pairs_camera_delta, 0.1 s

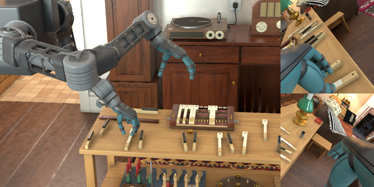R 132 -72 1728, 4 92 39, 98 3 -18, 96, tips 15 -12 123, 21 106 124, 4 106 125, -13 107 122. L -53 170 2065, 4 92 38, -98 -3 18, 21, tips 15 -29 125, 24 -65 126, 6 -65 125, -10 -40 66. Base. Camera 1019, -4 -92 -39

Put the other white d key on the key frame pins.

L: position x=+0 y=+2 z=+1 grip=+1 thumb thumb_x=+0 thumb_y=+0 thumb_z=+0 index index_x=+0 index_y=+0 index_z=+0 middle middle_x=+0 middle_y=+0 middle_z=+0 ring ring_x=+0 ring_y=+0 ring_z=+0 | base forward=+0 left=+0 turn_left=+0.0
